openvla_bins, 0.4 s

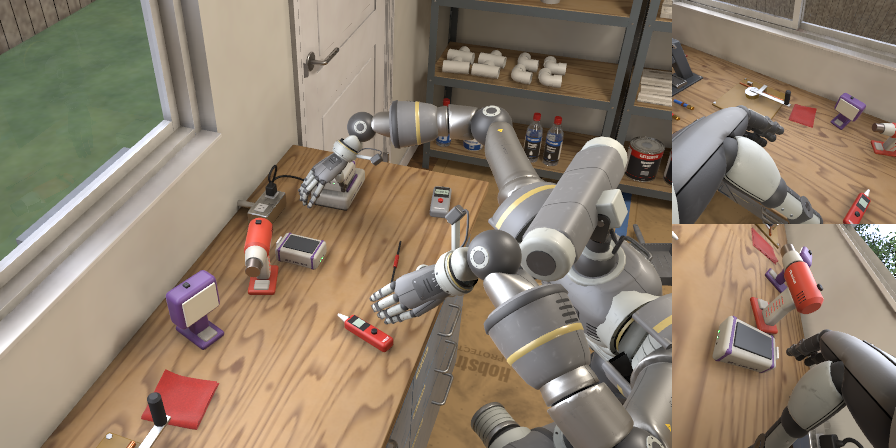R -26 -67 1809, -13 73 67, -78 34 -53, 81, tips 13 -18 100, 17 93 102, 3 97 101, -11 97 98, -24 94 81. L 107 102 1145, -10 16 98, 90 -41 16, 81, tips 13 10 103, 18 -89 104, 3 -89 105, -11 -90 102, -24 -88 86. Camera 1179, -3 -79 -61

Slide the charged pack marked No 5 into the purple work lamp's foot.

121 158 98 143 81 102 255 128 128 128 128 128 128 128 128 128 128 128 128 128 128 128 99 148 131 161 122 129 255 128 128 128 128 128 128 128 128 128 128 128 128 128 128 128
